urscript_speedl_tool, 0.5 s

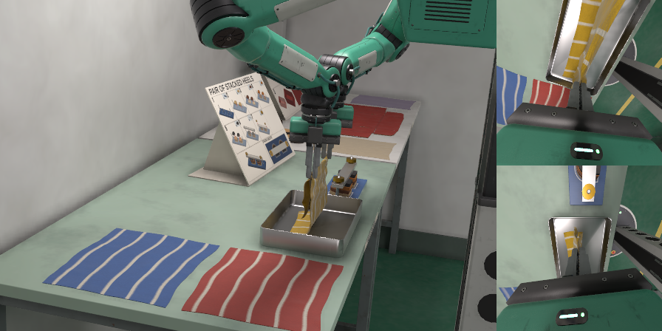R 222 447 1793, 0 100 1, 99 0 -10, 3. L 171 447 1610, 1 100 1, 100 -1 -9, 2. Base. Camera 614, 2 26 96, 100 -6 0

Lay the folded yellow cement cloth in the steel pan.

speedl(in_tool([-0.014, 0.083, 0.083, 0.00, 0.00, 0.00]), a=5) # right
rq_move(255) # right
speedl(in_tool([-0.017, 0.080, 0.083, 0.00, 0.00, 0.00]), a=5) # left
rq_move(255) # left
set_base([0.000, 0.000, 0.000])
